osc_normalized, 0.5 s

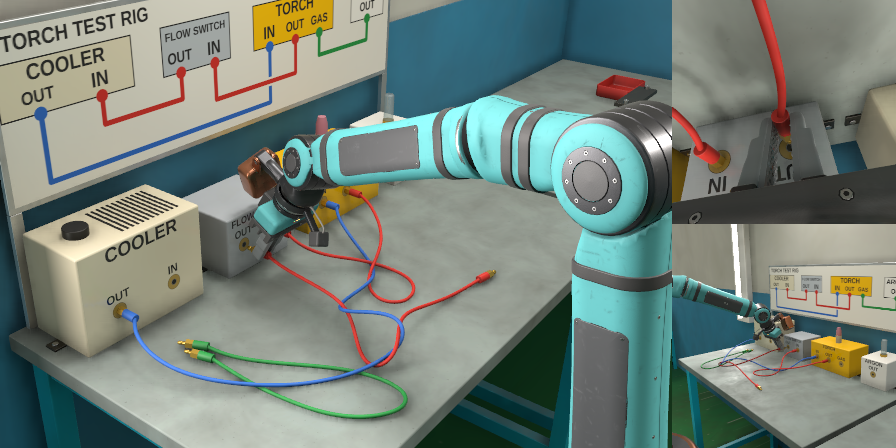R 648 -405 63, 46 -19 -87, 39 92 0, 13. Camera 220 771 750, 22 -86 -45, -97 -26 2

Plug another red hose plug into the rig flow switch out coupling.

[0.102, -0.053, 0.004, -0.010, -0.020, 0.015, 1.00]
